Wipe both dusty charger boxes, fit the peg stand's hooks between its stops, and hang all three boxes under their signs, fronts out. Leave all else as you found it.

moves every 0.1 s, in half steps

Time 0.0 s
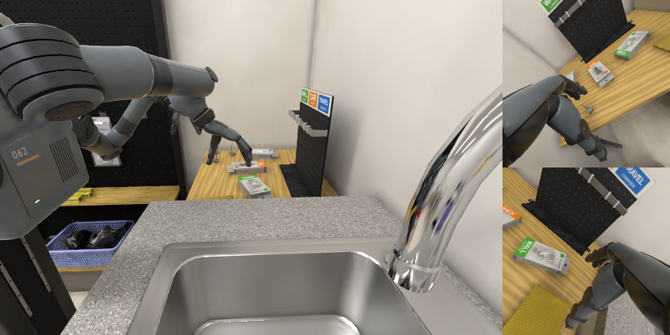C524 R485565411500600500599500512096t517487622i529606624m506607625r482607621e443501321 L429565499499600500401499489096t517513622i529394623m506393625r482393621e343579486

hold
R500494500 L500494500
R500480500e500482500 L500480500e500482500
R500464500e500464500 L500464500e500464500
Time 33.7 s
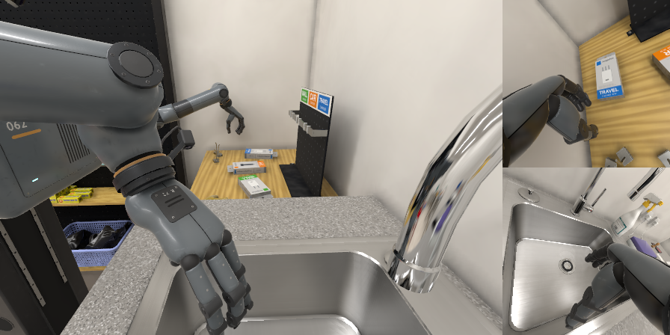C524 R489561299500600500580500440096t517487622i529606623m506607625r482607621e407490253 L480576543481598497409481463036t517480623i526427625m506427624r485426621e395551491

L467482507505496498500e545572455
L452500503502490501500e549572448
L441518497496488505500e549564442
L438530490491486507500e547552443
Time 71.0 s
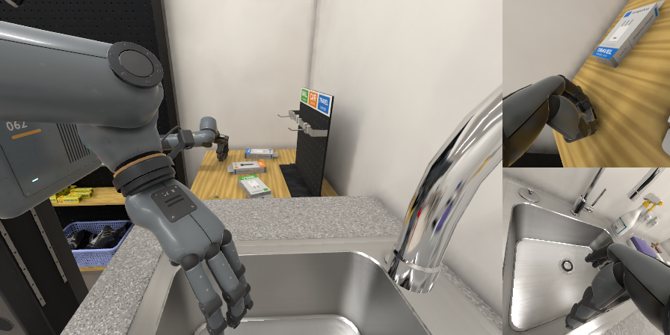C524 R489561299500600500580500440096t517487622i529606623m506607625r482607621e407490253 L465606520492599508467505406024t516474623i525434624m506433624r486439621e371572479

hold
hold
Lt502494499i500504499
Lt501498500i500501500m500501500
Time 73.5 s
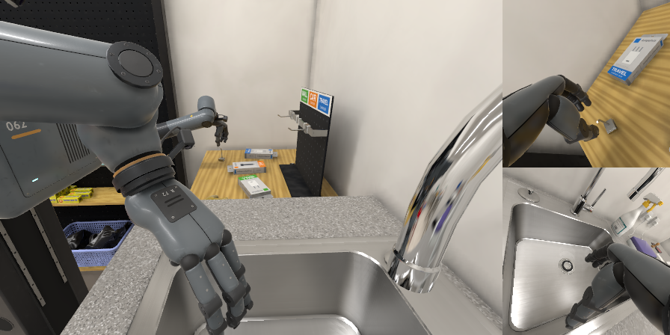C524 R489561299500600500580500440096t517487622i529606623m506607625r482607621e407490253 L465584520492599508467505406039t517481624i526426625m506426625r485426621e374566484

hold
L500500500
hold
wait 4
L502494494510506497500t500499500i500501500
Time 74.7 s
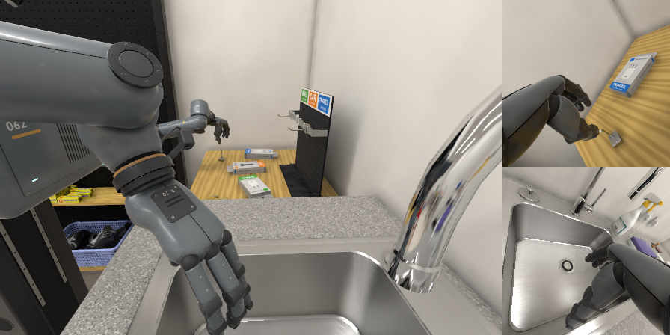C524 R489561299500600500580500440096t517487622i529606623m506607625r482607621e407490253 L467577518504594533453531417037t517480624i526427625m506426625r485426621e367565484

L512466479544532484500e445478499
L513466481544534484500e446480495
L513466481545534483500e448484491
L511470481544534484500e449486488
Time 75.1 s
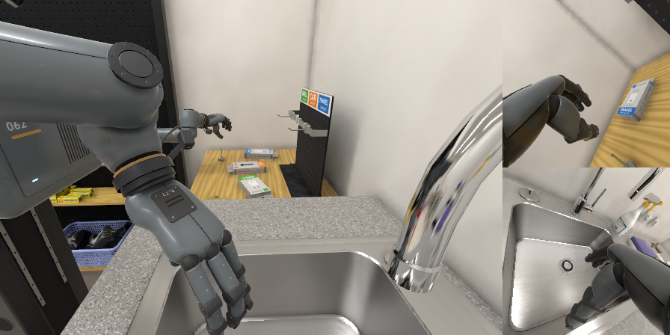C524 R489561299499600500580500440096t517487622i529606623m506607625r482607621e407490253 L471569515526577559441561446037t517480624i526427625m506426625r485426621e356561483

L510476478541536487500e450486486
L510488474535542492500e449484483
L509498469529548496500e448486481
L507510464525552501500e451488477
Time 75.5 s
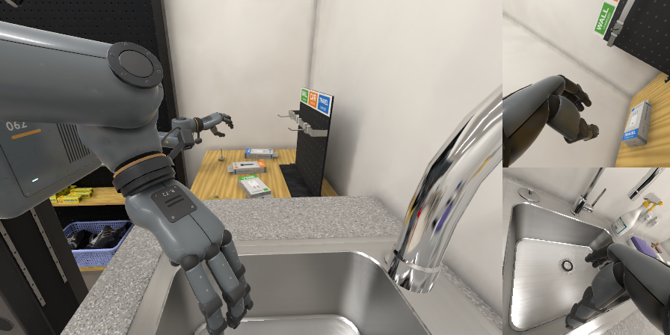C524 R489561299500600500580500440096t517487622i529606623m506607625r482607621e407490253 L474566509549559564433573484037t517480624i526427625m506426625r485426621e345557480

L506516462521554506500
L504518461519554507500
L503518463519556507500
L504520465520556510500
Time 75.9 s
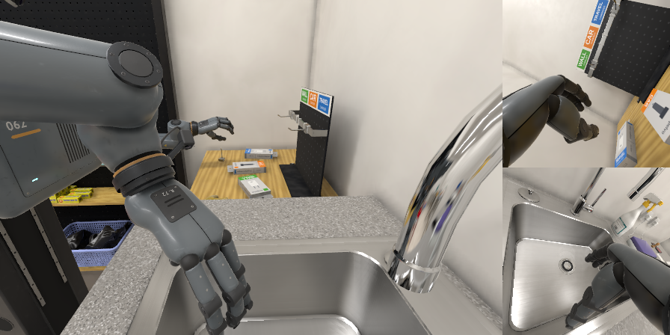C524 R489561299500600500580500440096t517487622i529606623m506607625r482607621e407490253 L475570500569554549430568523037t517480624i526427625m506426625r485426621e339562472

L504520465520554510500
L507518464521554508500
L508516462519556507500
L509516463519556507500
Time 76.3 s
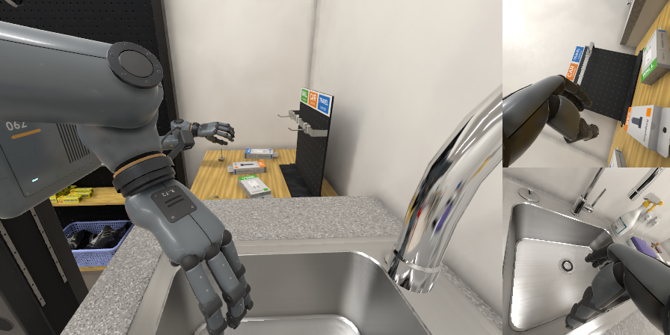C524 R489561299500600500580500440096t517487622i529606623m506607625r482607621e407490253 L478574490581553526443558559037t517480624i526427625m506426625r485426621e345573465

L509516465519554507500
L509514465520554510500
L511514464520554510500
L511514464521554508500
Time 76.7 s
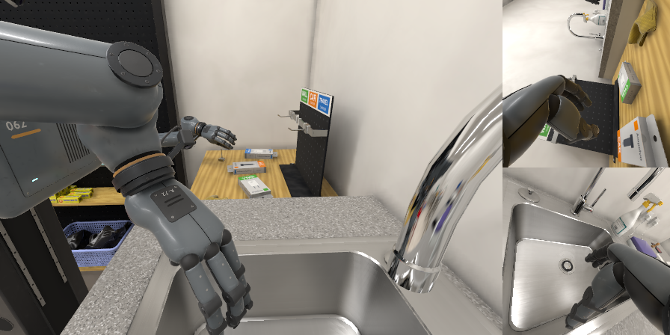C524 R489561299500600500580500440096t517487622i529606623m506607625r482607621e407490253 L480577481583556501469544585037t517480624i526427625m506426625r485426621e353570474

L511514464519554507500
L512514462520554510500e566474546
L513514464520554510500
L513514466520552510500
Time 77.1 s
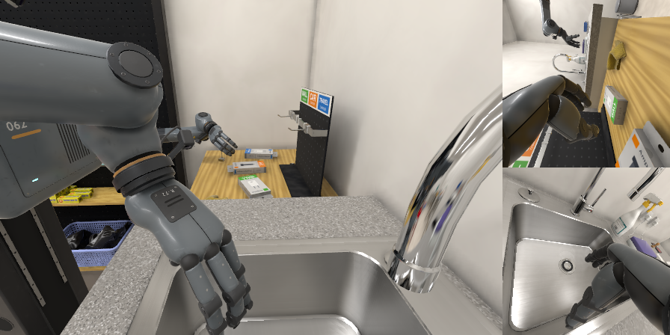C524 R489561299500600500580500440096t517487622i529606623m506607625r482607621e407490253 L482581472575562477505529596037t517480624i526427625m506426625r485426621e366565484

L510512472521550512500
L503508493523540517500
L492504521527530521500
L480500554531516526500
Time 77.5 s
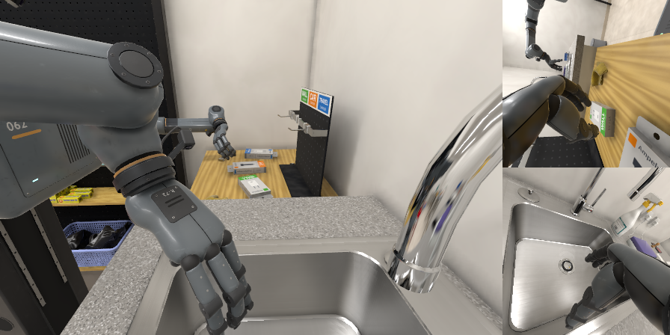C524 R489561299500600500580500440096t517487622i529606623m506607625r482607621e407490253 L481583473559576471529514595037t517480624i526427625m506426625r485426621e379555491

L473496579535506532500
L468494593537502533500
L469494595537500533500
L469496595537498533500
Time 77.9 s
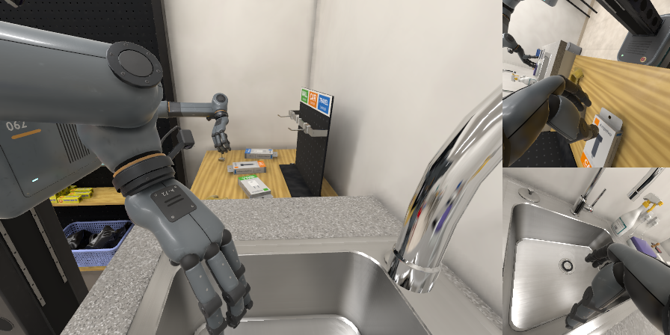C524 R489561299500600500580500440096t517487622i529606623m506607625r482607621e407490253 L474583494538592493529495596037t517480624i526427625m506426625r485426621e384538496

L470496593537498533500e530444507
L468496593537500533500e535450504
Re500500500 L470498587536500530500e532460499
L475498572529498526500
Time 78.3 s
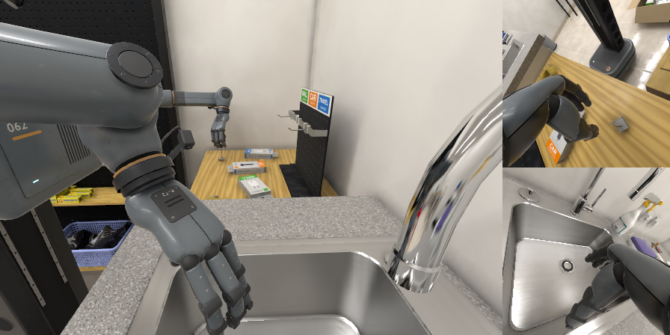C524 R489561299500600500580500440096t517487622i529606623m506607625r482607621e407491253 L466582514516597518532478592037t517480624i526427625m506426625r485426621e390528497

L484498549519498518500
L490502526511500510500
hold
hold
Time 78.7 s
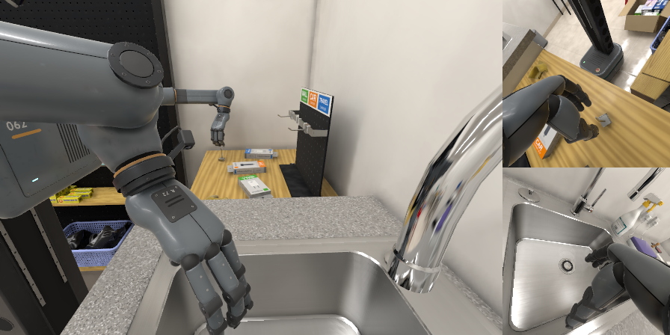C524 R489561299500600500580500440096t517487622i529606623m506607625r482607621e407490253 L464583519509597525534474590037t517480624i526427625m506426625r485426621e393526497

hold
L503514499
L503530499501502498500
L502548501501504498500
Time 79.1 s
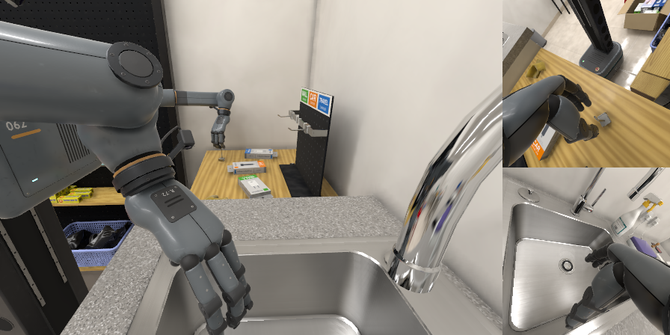C524 R489561299500600500580500440096t517487622i529606623m506607625r482607621e407490253 L465587519510596525534473590037t517480624i526427625m506426625r485426621e394527497

L502560501
L502564501
L500560500
L500550500
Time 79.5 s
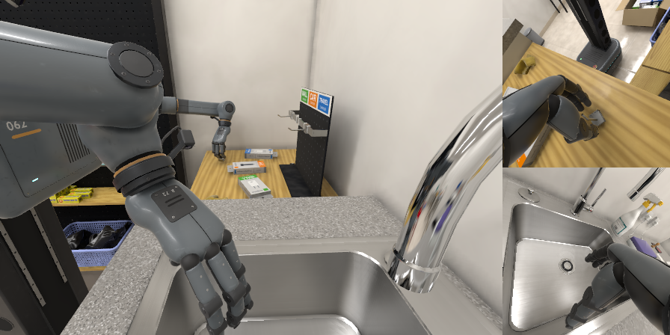C524 R489561299500600500580500440096t517487622i529606623m506607625r482607621e407490253 L465600519510596525535473590037t517480624i526427625m506426625r485426621e395533496

L500538500
L500528500
L500516500
L500506500
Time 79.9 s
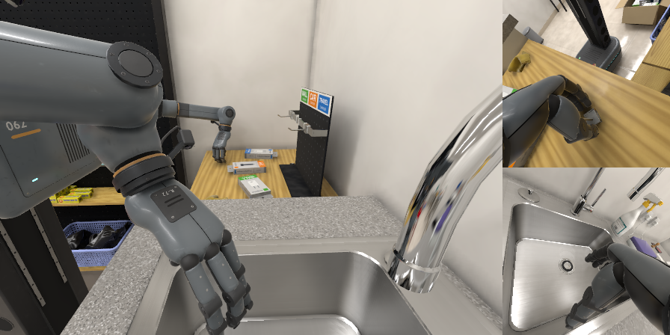C524 R489561299500600500580500440096t517487622i529606623m506607625r482607621e407490253 L465605519510596525535473590037t517480624i526428624m506426625r485426621e396536495

Li500499500
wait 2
L498502499i500498501
L498500499
L497502501
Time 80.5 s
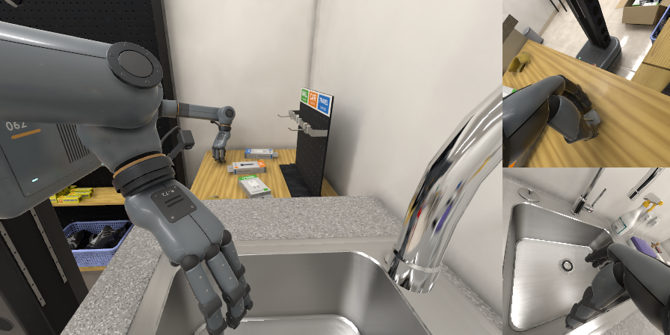C524 R489561299500600500580500440096t517487622i529606623m506607625r482607621e407490253 L465605519510596525535473590037t517480624i526428625m506426624r485426621e395536495

L497506501i500497500
hold
Li500496500
hold
Li500495501
Lt499496499i500499501m500502500r500504500
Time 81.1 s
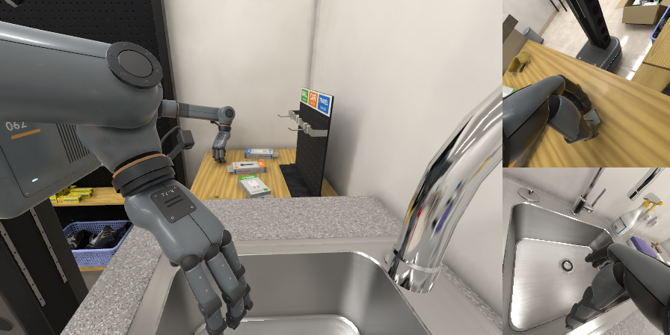C524 R489561299500600500580500440096t517487622i529606623m506607625r482607621e407490253 L465605519511596525535473590036t517480624i526428624m506426624r485426621e395536495

Lt499494499i500503500m500505500r501506500
Li500504500r501506500
Lt500496500i500504500m500505500r501506500
Lt500497500i500503500m500505500r501506500
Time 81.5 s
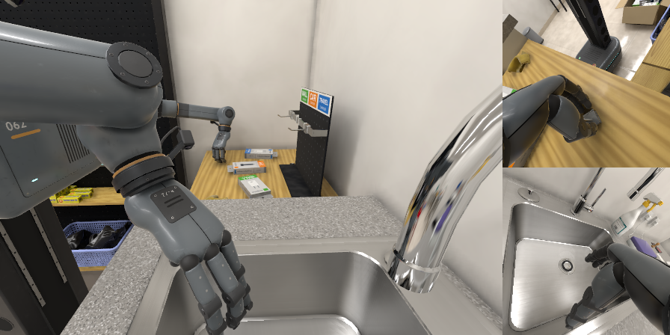C524 R489561299500600500580500440096t517487622i529606623m506607625r482607621e407490253 L465605519510596525535473590026t516475623i525432624m506431624r486433621e395536495

Lt500497500i500503500m500505500r501506500
Lt500497500i500503500m500505500r501506499
Lt501496500i500503500m500505500r501506499
Lt501496500i500503500m500505500r501506500
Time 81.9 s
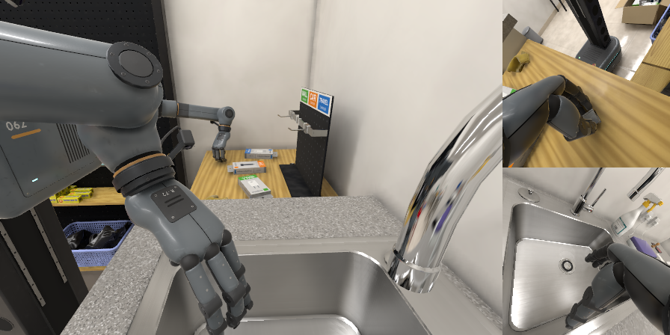C524 R489561299500600500580500440096t517487622i529606623m506607625r482607621e407490253 L465605519511596525535473590020t516473624i525436624m506437625r486441621e395536495

Lt501495500i500503500m500499500
Lt500499500i500503501r500505500
Lt500498499i500499500m500502499r500500499
Lt501494498i500501499m500504499r500498500
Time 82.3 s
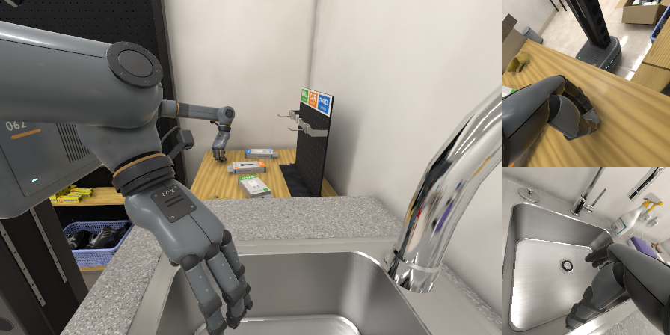C524 R489561299500600500580500440096t517487622i529606623m506607625r482607621e407490253 L465605519511596525535473590019t516473624i525437625m506436625r487446621e395536495

Lt501489498i500504498m500505499
Lt501488498i500505499
hold
Lt501489497i500505498m500505498
Li500505498
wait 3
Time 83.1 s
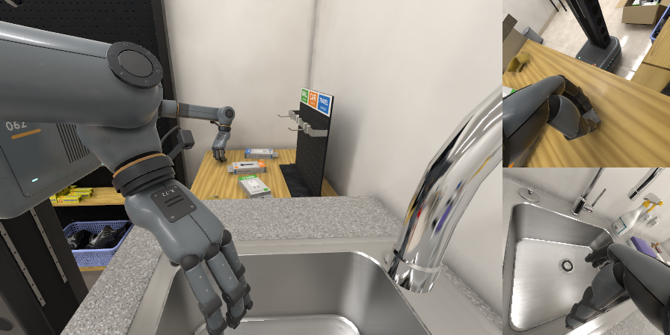C524 R489561299500600500580500440096t517487622i529606623m506607625r482607621e407490253 L465605519511596525535473590016t516471623i525438624m506438625r487443621e395536495

L500496500
L500476500
L501456498
L499444497
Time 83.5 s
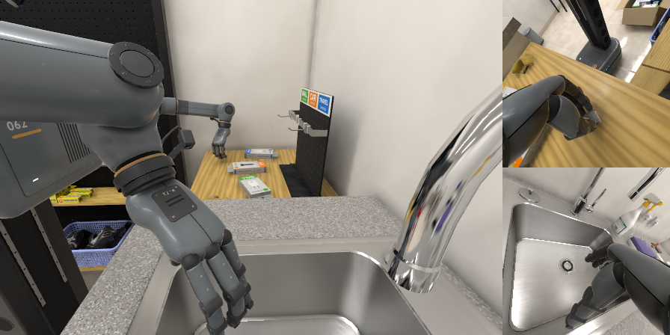C524 R489561299500600500580500440096t517487622i529606623m506607625r482607621e407490253 L465599519510596525535473590016t516470623i525438624m506438625r487443621e394534496

L499444497
L500466500
L500488500
hold
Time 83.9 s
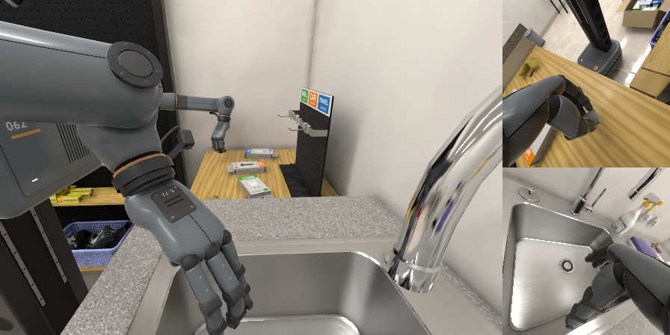C524 R489561299500600500580500440096t517487622i529606623m506607625r482607621e407490253 L465593519510596525535473590016t516470623i525438624m506438625r487443621e394530496

hold
L512488492491494495500
L525476479483486489500
L538462467475478482500
